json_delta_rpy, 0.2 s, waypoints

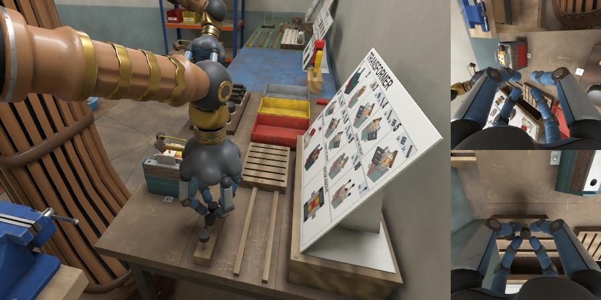R 622 -179 90, 0 0 -100, 64 77 0, 30, tips 0 -25 179, 25 0 179, 0 24 179, -24 -1 179. L 442 173 205, 6 -70 -71, -75 44 -50, 35, tips 0 28 179, 27 0 179, 0 -28 179, -28 0 178. Base. Camera 788 -573 542, -27 77 -58, 95 32 0

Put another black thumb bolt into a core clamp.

{"right": {"position": {"x": 0.1, "y": 0.0, "z": 0.0}, "rotation": {"roll": 0.0, "pitch": -0.1, "yaw": 0.0}, "grip": 0.14, "thumb": {"thumb_x": 0.0, "thumb_y": 2.0, "thumb_z": 0.0}, "index": {"index_x": -3.0, "index_y": 0.0, "index_z": 0.0}, "middle": {"middle_x": 0.0, "middle_y": -2.0, "middle_z": 0.0}, "ring": {"ring_x": 3.0, "ring_y": 1.0, "ring_z": 0.0}}, "left": {"position": {"x": 0.1, "y": -0.1, "z": -0.1}, "thumb": {"thumb_x": 0.0, "thumb_y": -0.2, "thumb_z": 0.0}, "index": {"index_x": 0.8, "index_y": 0.3, "index_z": 0.3}, "middle": {"middle_x": 0.3, "middle_y": -0.1, "middle_z": 0.0}, "ring": {"ring_x": 0.3, "ring_y": -0.1, "ring_z": 0.4}}, "base": {"forward": 0.1, "left": 0.0, "turn_left": 0.0}}
